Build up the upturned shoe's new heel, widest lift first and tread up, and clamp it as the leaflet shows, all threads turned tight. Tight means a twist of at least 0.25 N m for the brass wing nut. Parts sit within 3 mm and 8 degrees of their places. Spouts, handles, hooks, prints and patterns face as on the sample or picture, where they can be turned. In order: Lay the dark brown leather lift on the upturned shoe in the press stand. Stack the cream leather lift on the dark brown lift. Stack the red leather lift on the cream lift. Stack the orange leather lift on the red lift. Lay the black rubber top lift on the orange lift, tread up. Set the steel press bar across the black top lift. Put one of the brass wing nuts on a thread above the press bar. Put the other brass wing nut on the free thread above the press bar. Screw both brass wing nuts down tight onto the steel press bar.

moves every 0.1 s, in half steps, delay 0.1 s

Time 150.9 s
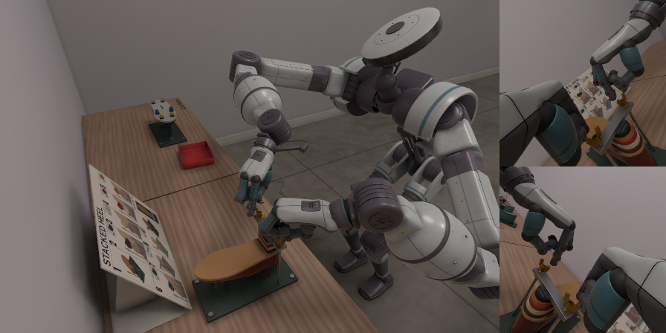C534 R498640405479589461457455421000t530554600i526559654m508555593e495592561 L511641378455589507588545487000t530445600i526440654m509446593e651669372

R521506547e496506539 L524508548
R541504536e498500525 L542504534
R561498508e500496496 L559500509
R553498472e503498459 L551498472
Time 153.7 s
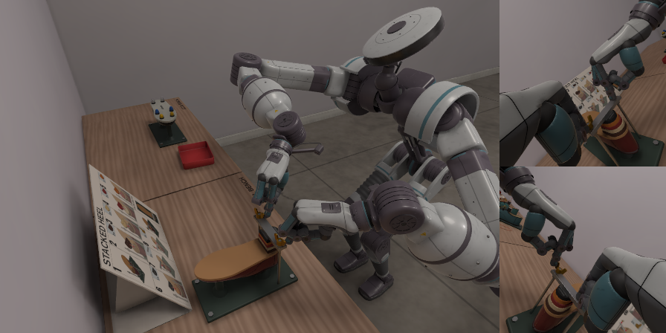C534 R508642406478589460458455422000t530553600i526558653m508554593e495593557 L522642379455589507588546487000t530446600i526440654m509446593e662668372

R447500537e494506545 L447500539
R478500558e493504558 L481498559
R516498561e495498557 L519498562
R548500538i500499500e498500525 L548500538
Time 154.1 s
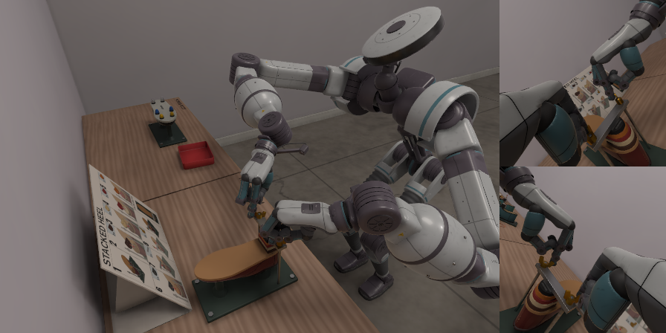C534 R498642407478589461457455421000t530554600i526561654m508554593e495594563 L512643380455589507588545487000t530446600i526441653m509446593e652669373

R562498501i500498499e501500487 L562500501
R550500464i500497499e504498454 L549498463
R523502439e507496438 L520502438
R490502443i500498499e505498454 L487504442i500502499
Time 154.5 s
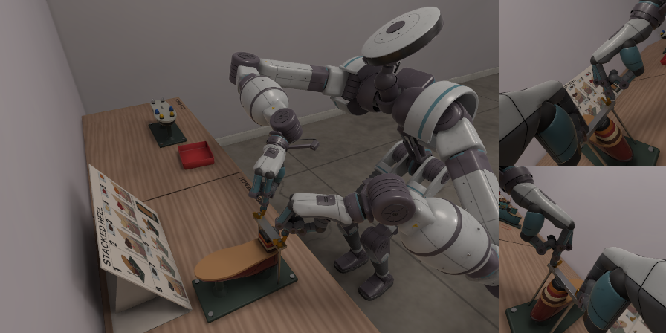C534 R507642412478589460457454422000t530554600i526561654m508554593e495594563 L521642385455589506588546487000t530446600i526439654m509446593e663669372

R464502464e503502477 L463502462
R455502492i499503501e500504504 L455502492
R455502512i499507503e497502519 L457500513
R463502525e496502530 L467500524
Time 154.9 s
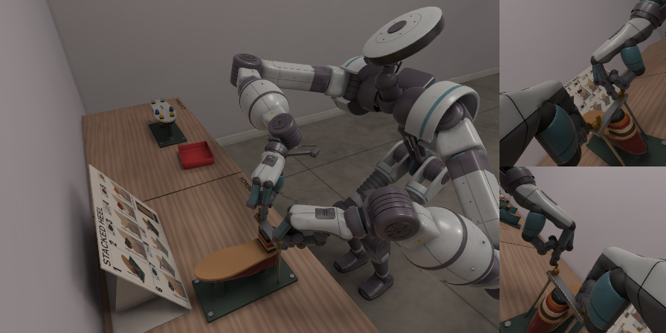C534 R505642402478589461458455421000t530554600i527554651m508554593e495594557 L518643375455589507588546487000t529447600i526443653m509446593e658668372

R468502530i499506502e495504533 L472502530
R469502529e496502530 L476502530i499497501
R469502525e497500523 Li499494502
Ri498505501e498498516 Li499492502
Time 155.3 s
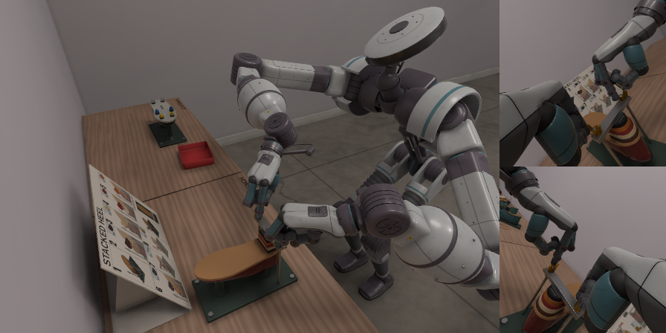C534 R503642404479589460459455421000t530554600i527559653m508554593e495594560 L515643376455589506588546488000t529448601i527446652m509446593e654669372

Ri498505501 Lt500498500i499494501
Ri498506502 Li499493501
Ri497506502 L485502524t500498500i498489502
Ri499499500 Lt500498500
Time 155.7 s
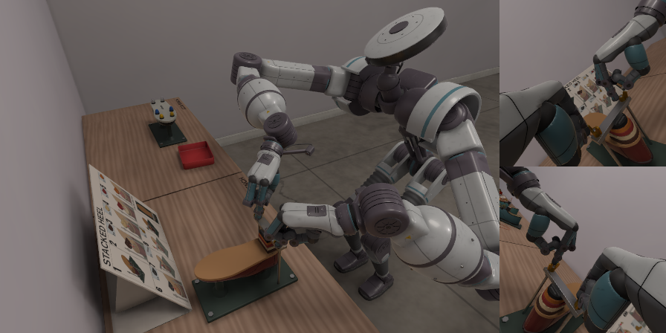C534 R503642405479589460459455421000t530554600i526562654m508554593e495594561 L514643377455589506588546488000t529448601i527446651m509446593e653669372

hold
Ri499497499 Lt500499499i497483506
R467500519i499498499 L487504524i496481508
R469490510 L491494513i497486507
